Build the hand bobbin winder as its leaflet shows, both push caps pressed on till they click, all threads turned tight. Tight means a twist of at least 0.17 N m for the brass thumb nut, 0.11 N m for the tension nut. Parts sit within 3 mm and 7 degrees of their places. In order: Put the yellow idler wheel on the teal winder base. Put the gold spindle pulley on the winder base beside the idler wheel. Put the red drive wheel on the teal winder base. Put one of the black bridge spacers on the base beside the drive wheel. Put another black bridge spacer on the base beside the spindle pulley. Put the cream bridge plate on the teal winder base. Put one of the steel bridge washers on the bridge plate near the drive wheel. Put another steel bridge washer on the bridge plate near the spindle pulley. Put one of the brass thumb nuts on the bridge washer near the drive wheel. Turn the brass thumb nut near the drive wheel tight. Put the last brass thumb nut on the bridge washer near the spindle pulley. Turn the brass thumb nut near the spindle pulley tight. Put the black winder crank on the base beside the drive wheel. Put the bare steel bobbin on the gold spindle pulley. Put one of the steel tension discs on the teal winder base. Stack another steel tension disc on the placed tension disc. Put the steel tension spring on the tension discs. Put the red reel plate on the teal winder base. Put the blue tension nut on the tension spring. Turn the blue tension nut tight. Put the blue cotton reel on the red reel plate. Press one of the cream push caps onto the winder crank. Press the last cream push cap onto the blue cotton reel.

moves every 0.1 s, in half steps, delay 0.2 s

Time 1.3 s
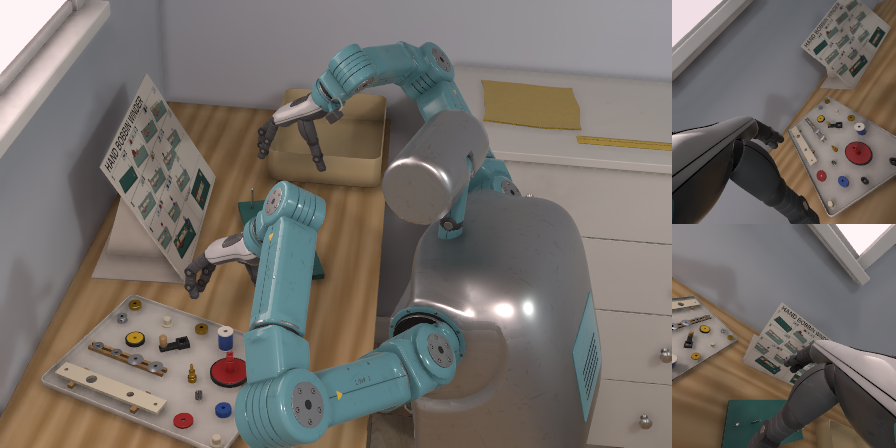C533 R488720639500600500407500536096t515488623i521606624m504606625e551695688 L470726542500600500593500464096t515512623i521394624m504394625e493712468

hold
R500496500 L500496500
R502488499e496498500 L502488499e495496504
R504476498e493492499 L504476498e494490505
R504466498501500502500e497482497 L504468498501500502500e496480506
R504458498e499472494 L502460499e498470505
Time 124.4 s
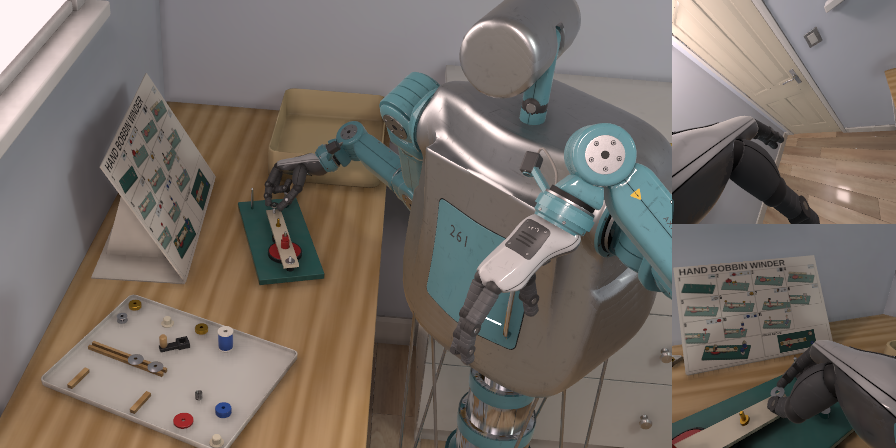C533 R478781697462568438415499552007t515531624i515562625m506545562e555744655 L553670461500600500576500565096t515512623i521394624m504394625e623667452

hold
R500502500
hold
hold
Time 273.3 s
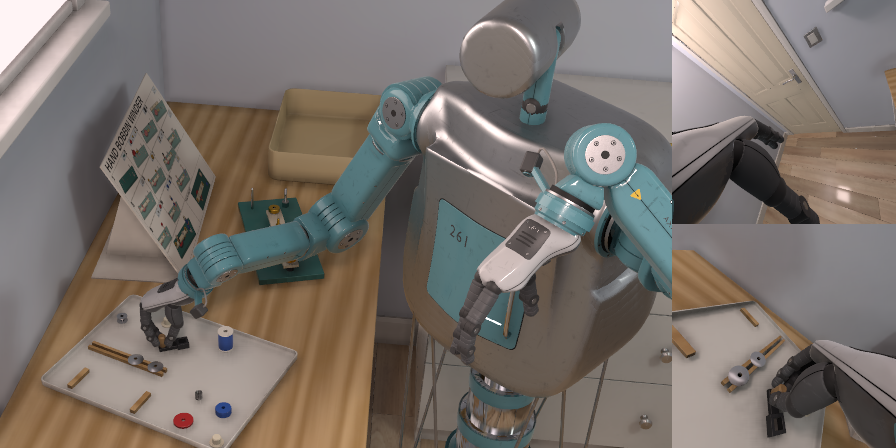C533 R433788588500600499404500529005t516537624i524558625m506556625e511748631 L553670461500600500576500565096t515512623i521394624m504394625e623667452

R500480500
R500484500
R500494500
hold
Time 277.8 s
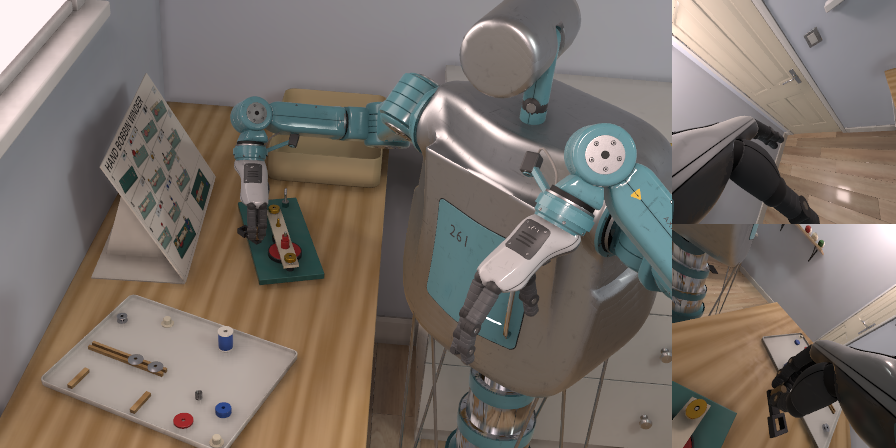C533 R473760640499600499513499401005t515537624i524557625m506557626e534721681 L553670461500600500576500565096t515512623i521394624m504394625e623667452

R526506534502462499500t502514495
R526506534500462500500
R527508535500462500500
R527508535502462499500
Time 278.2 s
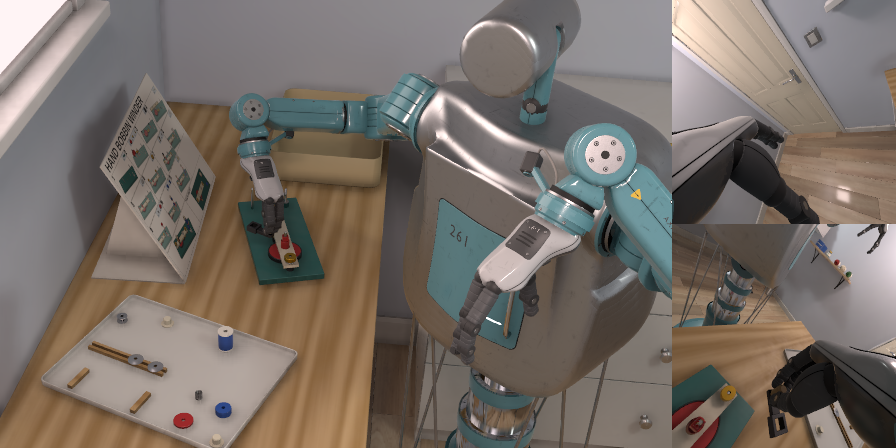C533 R479761647500600500539500408005t515537624i524557625m506556626e534718683 L553670461500600500576500565096t515512623i521394624m504394625e623667452

R526508534502462499500e499474514
R526508534502462499500e499462519
R527508533500464500500e500466516
R528508533500464500500
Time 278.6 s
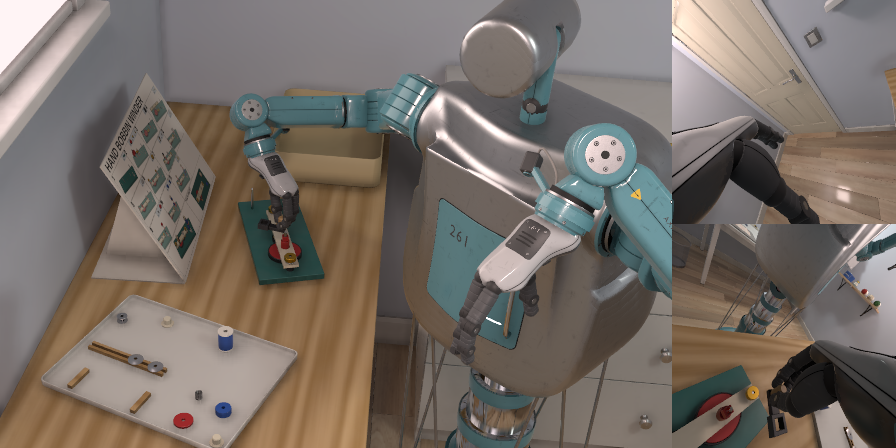C533 R484763653499600500560500420005t515537624i524557625m506556626e534715685 L553670461500600500576500565096t515512623i521394624m504394625e623667452

R526508534500462500500
R526508534502462499500
R523514528502470499500
R516518521500478500500
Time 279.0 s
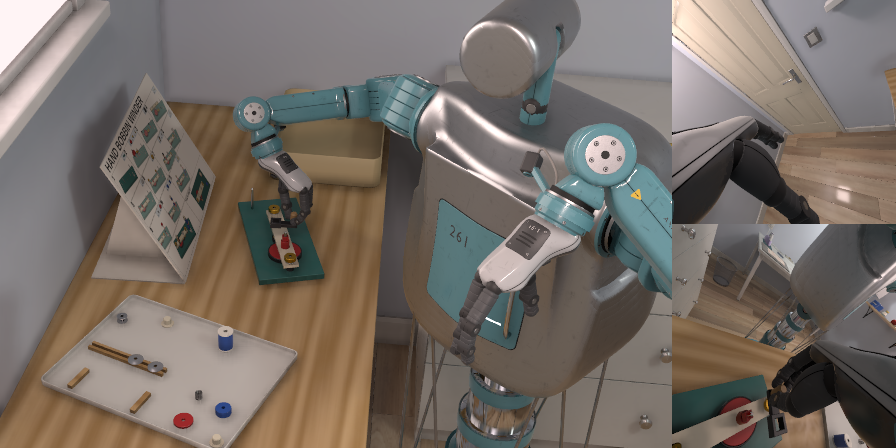C533 R490764661500600499582500443005t515537624i524557625m506556626e535708688 L553670461500600500576500565096t515512623i521394624m504394625e623667452

R509514511500488500500
hold
hold
hold
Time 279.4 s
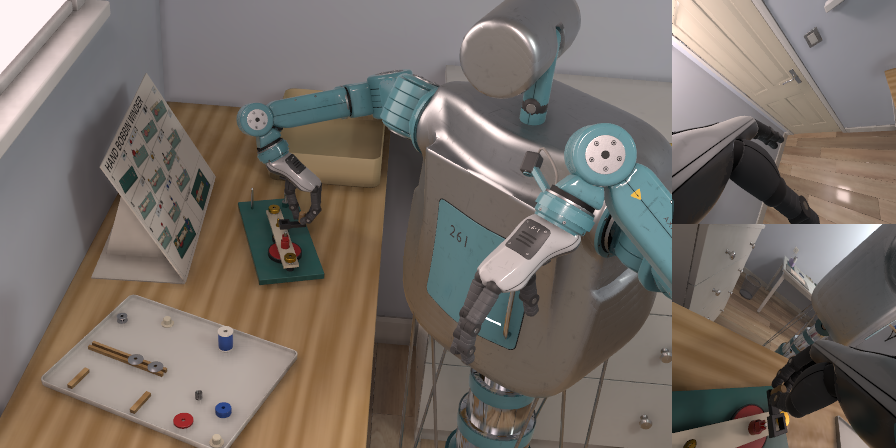C533 R493767665500600499589500454005t515537624i524557625m506556626e536708688 L553670461500600500576500565096t515512623i521394624m504394625e623667452

hold
R500500500
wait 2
R499508507501494497500
R501516513502488495500
R500516509502490495500
R500512500
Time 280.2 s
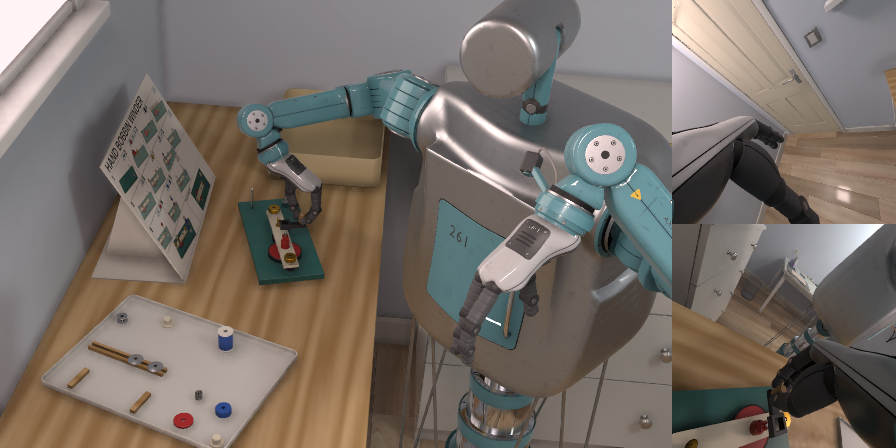C533 R493768666501600500590499457005t515537624i524557625m506556626e534707688 L553670461500600500576500565096t515512623i521394624m504394625e623667452

R501512497
R499512498
R500508500
hold
